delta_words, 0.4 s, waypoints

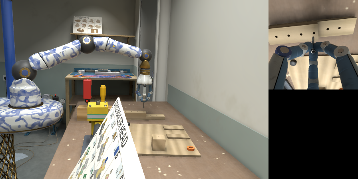R 66 285 1232, 1 100 -1, 85 -1 -52, 1, tips 0 -10 145, 8 4 145, -7 4 145. Base. Camera 400, 1 18 98, 100 -3 0

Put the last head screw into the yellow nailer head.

R left 47 up 37 near 67 cw 1 close 1t500502500i498499499m503498499 B500500500
